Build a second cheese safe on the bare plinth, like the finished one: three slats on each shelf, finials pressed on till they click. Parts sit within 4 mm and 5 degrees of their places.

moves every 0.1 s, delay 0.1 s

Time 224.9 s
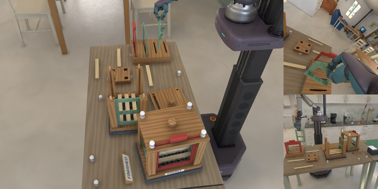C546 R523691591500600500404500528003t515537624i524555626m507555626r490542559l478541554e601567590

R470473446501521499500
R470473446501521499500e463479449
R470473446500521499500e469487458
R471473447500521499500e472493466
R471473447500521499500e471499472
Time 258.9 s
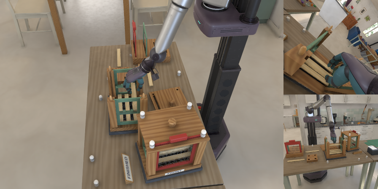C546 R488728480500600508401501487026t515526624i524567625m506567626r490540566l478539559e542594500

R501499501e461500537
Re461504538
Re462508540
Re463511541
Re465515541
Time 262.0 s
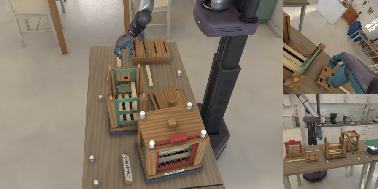C546 R475710530509600505401509490032t515523624i524570625m506570626r490540566l478539559e520585582

R485519562499501497500e504510533
R485521561499502497500e503513531
R485523560499501497500e501516528
R485526558499501497500
R486530556499501497500
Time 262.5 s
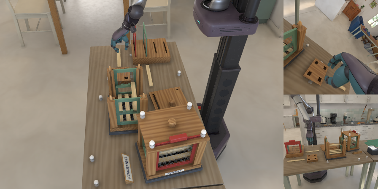C546 R468720557514599503401514491032t515523624i524570625m506570626r490540566l478539559e521590594

R487536553499501498500
R487540549499501498500
R489546544499501498500
R491550537
R494553527500501499500
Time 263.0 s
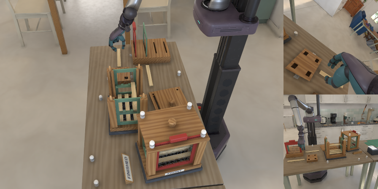C546 R462737578518598501402518492032t515523624i524570625m506570626r490540566l478539559e518605600

R496550518e495551515
R498542510e497543511
R500531505e499534509
R500519501e500521505
R501511500e500514503
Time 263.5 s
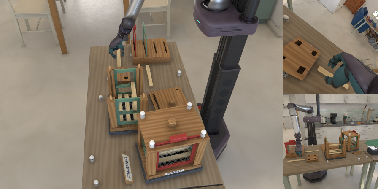C546 R461756585519598501402519493032t515523624i524570625m506570626r490540566l478539559e516622605

R501506499e500507501
R501503500e500505501
Re499503499
hold
hold
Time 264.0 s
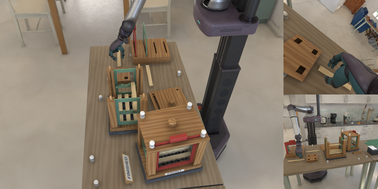C546 R461759585519598501402519493032t515523624i524570625m506570626r490540566l478539559e516624605

hold
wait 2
R501499498
hold
R501499498
hold
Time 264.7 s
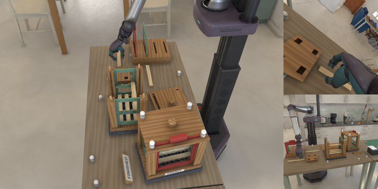C546 R461758585519598501402519493032t515523624i524570625m506570626r490540566l478539559e516624605

hold
R501501500
R501509500
R501518500
R500524500500500499500
R500525501e498526497
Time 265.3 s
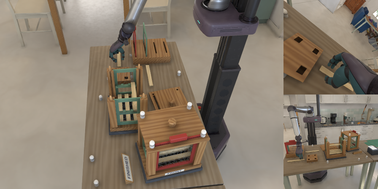C546 R461764585519598501402519493032t515523624i524570625m506570626r490540566l478539559e515629604

R500519500e500522500
R501513500e501515501
R501507500e500508499
Re499504498
hold
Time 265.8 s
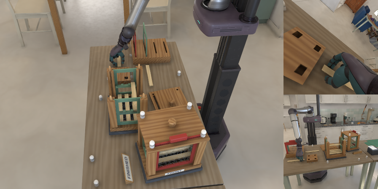C546 R460770585519598501402520493032t515523624i524570625m506570626r490540566l478539559e515635604

hold
hold
Rt500505500i500495500m500495500
hold
Rt500505500i500495500m500494500
R501500500t500504500i500495500m500494500
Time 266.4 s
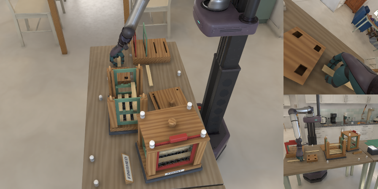C546 R461770585519598501402519493024t515527624i524566625m506566626r490540566l478539559e515635604

Rt500504500i500495500m500494500
Rt500499500i500495500m500499499
Rt500501500i500499500m500498499
Rt501507498i500498499m500496498r500500499l501500499
Rt501514496i499496498m500494498r500500497l501500497
Rt501516496i499494498m500493498
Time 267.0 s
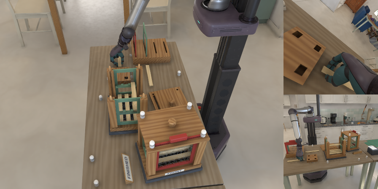C546 R461770585520598501402520493018t515529624i524561625m506562625r490540565l479539559e515635604

R500500500t501514496m500493497r500500497
R494500499t501510498i499495499m500494498r500500497l501501497
R486502499t501507498
R474502498t501509498i499496499m499495499r500500497
R465503498501500501500t501511497i500496499m499495498r500500497l500500498
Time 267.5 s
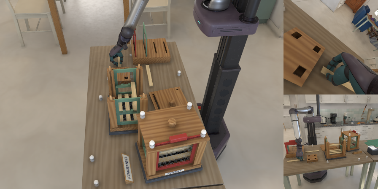C546 R458769585520598501402520493011t515532624i523558625m506558624r490540561l479540554e511634596

R460502497t501513496
R460502496i500497499r500501498l500501498
R466502496
R474502497r499501499l500501499
R485502498t502514496i499497499m500496498r499501499
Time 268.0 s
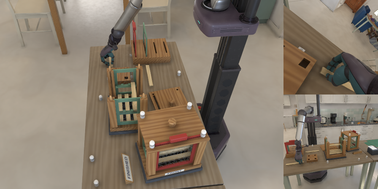C546 R442769584520598502402520493010t514531624i523556624m506557624r491541558l479541552e505641571

Rl499501499
Rr500501499
Rr500501499
Rr500501499
hold
Rt502509498i500501500m500500499r500500502l501500501
Rt501499500i501509501m500508501r500499504l501499503
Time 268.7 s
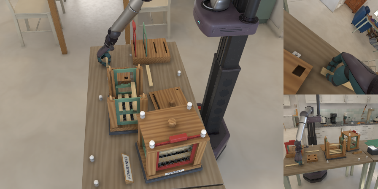C546 R440769583520598502402520493010t514531624i523556624m506557624r490542556l478542551e505642569

Rt501493500i501514501m500513501r500498508l501497506
Rt501491501m500512502l501498507
Rt501492501
Rt502493501r500500502l500500502
Rt502494501r500500502l500500501
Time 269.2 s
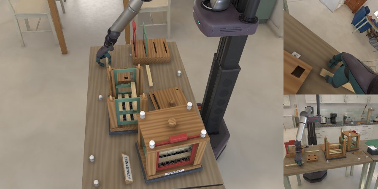C546 R439770583519598502402519493032t514523624i524570625m506570626r490540564l479539559e505642570

R502501501500500501500
R502500505500500502500
R502499512499500504500t501500500i500501501
R501499522499500507500t500501500
R500500530499500509500t500502500
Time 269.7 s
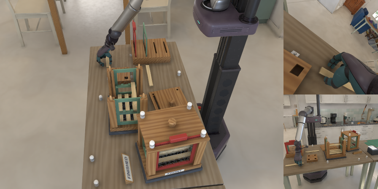C546 R439770586515599501401515493035t516520625i524570626m506570626r490540566l479539559e506641577

R500501534499500511500t499503500i500501500
R500501534499500511500
R499502529499501510500
R499503522499501507500
R499502512500500504500
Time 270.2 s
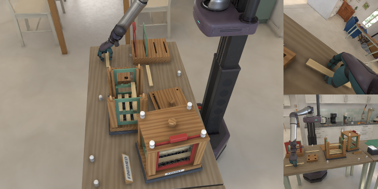C546 R438771599501600500400501493033t515523625i524570626m506570625r490540566l479539559e518648606

hold
hold
hold
R503502501500498500500t498501500
R505501502500496500500
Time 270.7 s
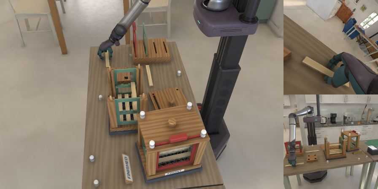C546 R438771601500600500400500492033t516523625i524571626m506570626r490540566l479539559e519649607

R506501503500495500500
R505502503500495500500t497500500
hold
R503501500i500499500
Rt497498500
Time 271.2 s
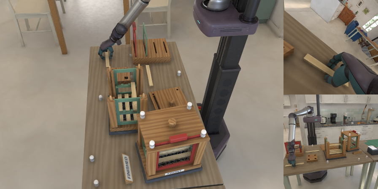C546 R439771602500600500401500487030t516525624i524571626m506570626r490540566l479539559e519648607

hold
Rt497497499i500499499
Rt499504500i500493500m500494500
Rt500504500i500494500
Rt502504501
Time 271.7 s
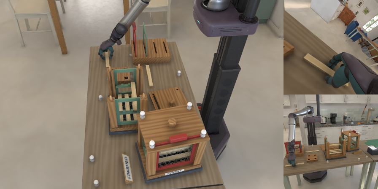C546 R439771602499600500401499487025t514526624i524566626m506566626r490540566l479539559e519648608

Rt501505500i500494500m500494500
Rt501505500i500494500m500494500
Rt501506500i500494500m500494500
Rt502508498i499496498m500497498
Rt503522493i498490496m500492495r500500498l500500498
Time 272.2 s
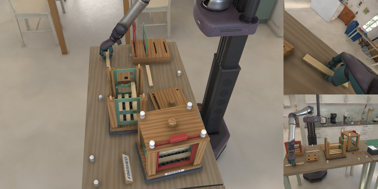C546 R439770602500600500401500487019t514527625i524560626m506561626r490540566l479539559e519648608

Rt505535485i497485493m499486492r500500497
Rt505538483i497483493m499484492l501500497
R501500499i497482493m499483492r500500497
R501491499t505536484r500500497l501501498
R501480498l501501498
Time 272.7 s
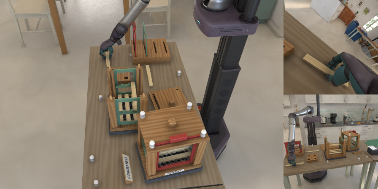C546 R440770602500600500401500487016t514530624i524560625m506561625r490540562l479540556e519648608

R502463496r500500497l500500498
R504451492l500500498
R506442486
R508440478500500499500i496481492r500501497l500501498
R511441470500500498500e503444500
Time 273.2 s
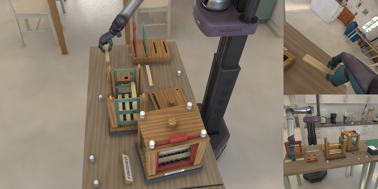C546 R441750598499600500401499487016t514530624i524560625m506561625r490540558l479540553e522629614

R513444464e504446496
R515449459500500498500r500501499l500501499e505453495
R517453455500500498500e503457490
R518457451500500497500e502461487
R518460449500500497500r499501499e500464483
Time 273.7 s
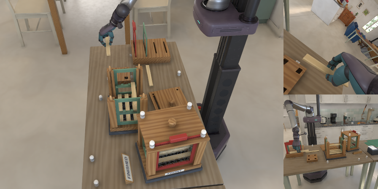C546 R446728580502600501401502487016t514530624i524560625m506561625r490542556l478542551e524609613

R519463447500501497500e499467480
R519466445
R520468443500500498500
R520471442500500497500
R520473441e494478471
